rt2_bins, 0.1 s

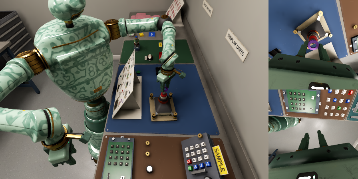R 518 -299 312, 0 0 -100, 88 -47 0, 30. L 458 275 201, 0 0 -100, 6 -100 0, 37. Base. Camera 837 -256 848, -55 44 -71, 66 75 -5

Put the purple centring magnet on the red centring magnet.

0 128 128 128 128 128 128 186 128 128 128 128 128 128 183 128 128 128
